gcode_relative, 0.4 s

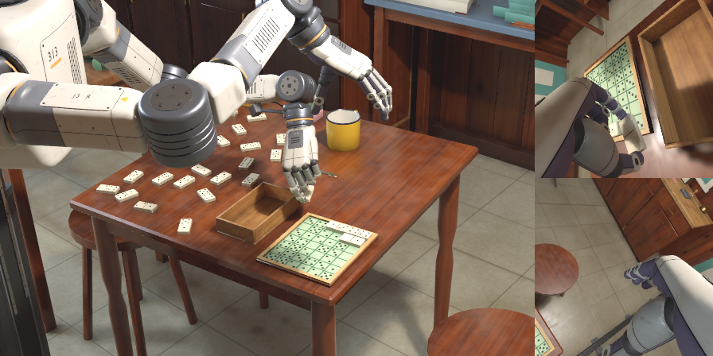R 625 17 375, 0 0 -100, 100 0 0, 96, tips 15 -12 123, 21 106 124, 4 106 125, -13 107 122, -28 104 102. L 518 255 69, 27 6 -96, 15 98 10, 29, tips 15 -15 124, 15 -75 125, 6 -44 63, -10 -42 56, -22 -42 51. Base. Camera 687 -1289 983, -14 86 -49, 99 13 -5

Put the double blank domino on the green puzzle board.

T2 G91 G1 X55.2 Y-87.0 Z-7.0 A0.9 B-0.6 C-10.0 S13.9
